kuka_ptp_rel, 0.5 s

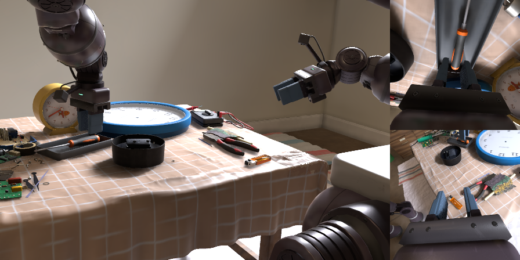R joints 32 35 -9 127 63 -46 138, 572 -113 616, 41 81 -42, 89 -45 0, 36. L joints 106 56 -80 62 82 -61 -36, 850 269 502, 0 1 -100, 94 35 0, 27. Torso joints 7. Camera -236 610 812, 83 -50 -27, -50 -86 4

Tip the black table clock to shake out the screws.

L: PTP_REL {A1 3.29, A2 6.93, A3 -7.03, A4 19.99, A5 -16.51, A6 4.23, A7 -5.35}
